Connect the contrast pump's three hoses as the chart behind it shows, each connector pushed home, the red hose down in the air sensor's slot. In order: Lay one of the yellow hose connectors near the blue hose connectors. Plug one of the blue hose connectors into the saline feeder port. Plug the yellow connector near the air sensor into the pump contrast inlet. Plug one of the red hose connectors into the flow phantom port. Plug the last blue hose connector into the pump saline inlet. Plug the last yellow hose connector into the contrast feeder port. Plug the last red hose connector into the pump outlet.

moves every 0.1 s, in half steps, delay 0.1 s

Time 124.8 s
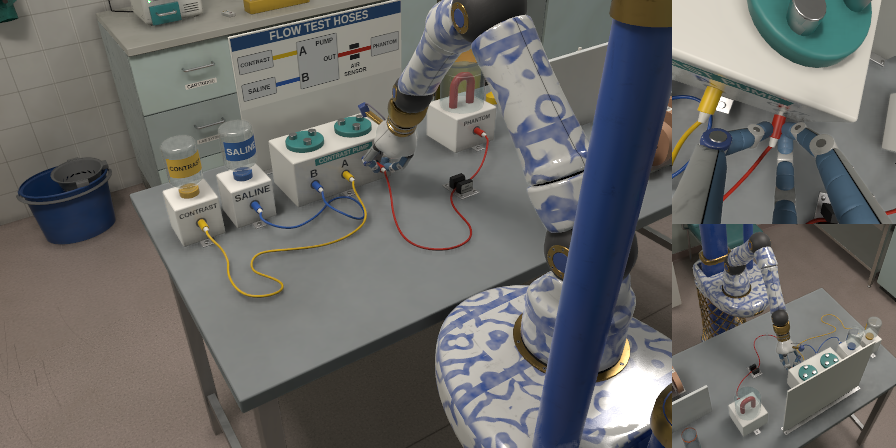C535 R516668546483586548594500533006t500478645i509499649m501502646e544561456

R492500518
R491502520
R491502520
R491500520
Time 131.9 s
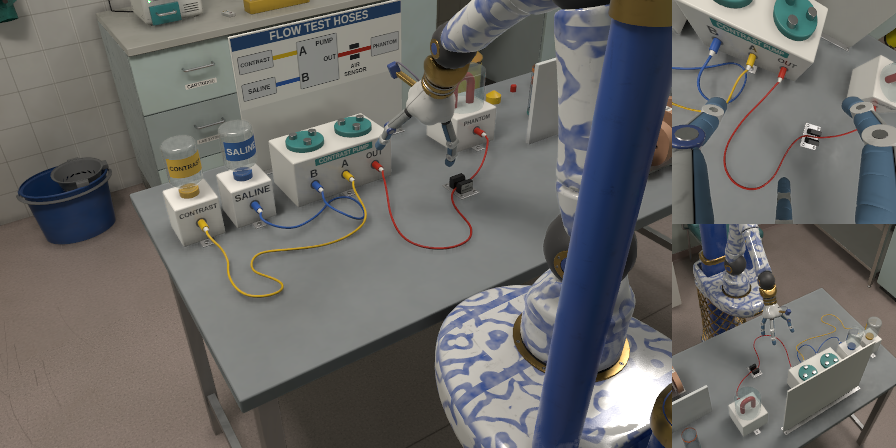C535 R529637520484586549595500532142t500419647i571541647m429541646e563543423

hold
Rt500500499
hold
hold
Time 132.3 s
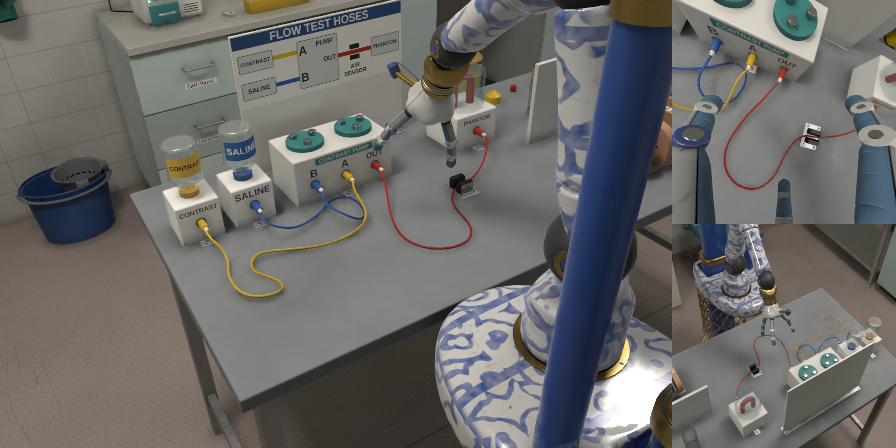C535 R529637520484586549595500532142t500418647i571541647m429541647e563543423

hold
hold
hold
hold
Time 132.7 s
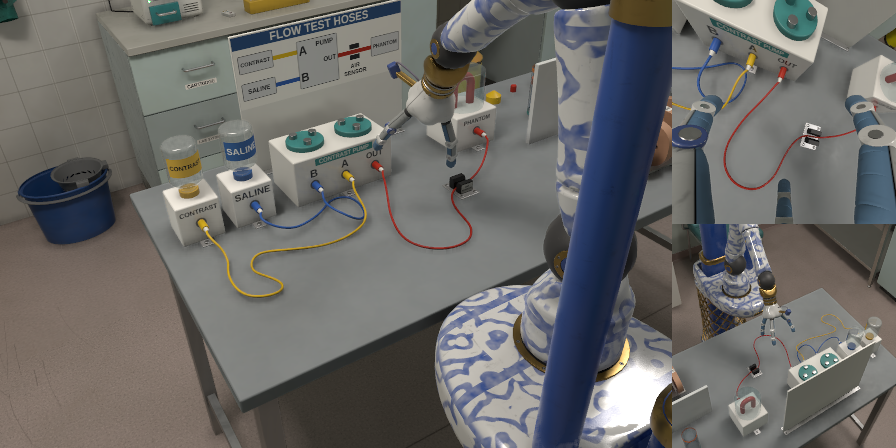C535 R529637520484586549595500532142t500418646i571541647m429541647e563543423

hold
hold
hold
hold
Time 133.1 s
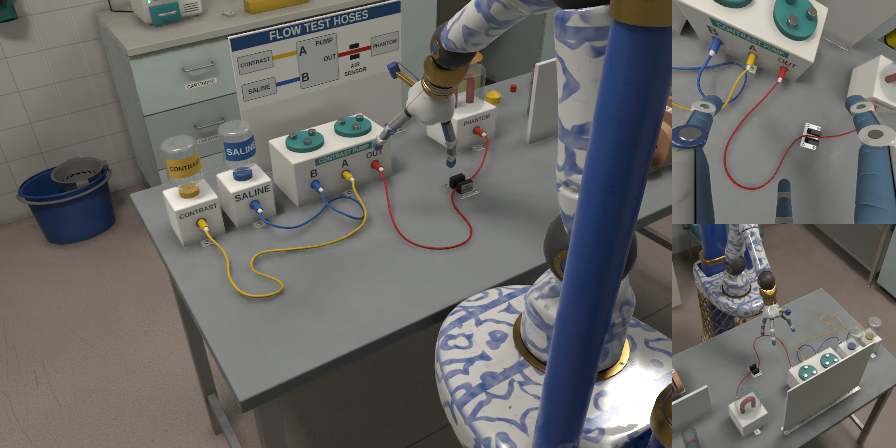C535 R529637520484586549595500532142t500418646i571541647m429541647e563543423

done
